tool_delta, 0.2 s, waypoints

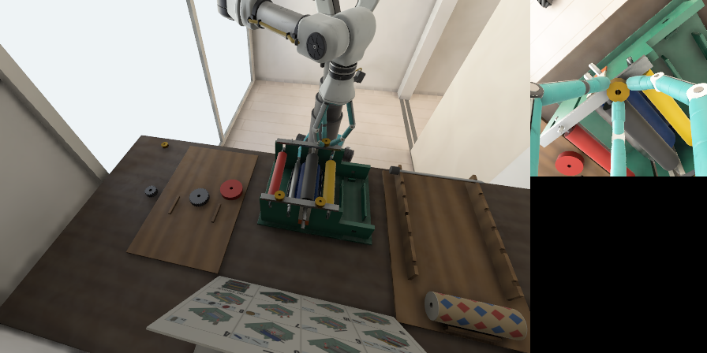R 161 492 530, -1 100 -2, 14 -2 -99, 20, tips 0 -17 199, 14 8 199, -14 8 198. Base. Camera 644, -3 77 63, 100 4 0

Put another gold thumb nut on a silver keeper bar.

R500500500499500519484t500508498i487493495m513493495 B500500500
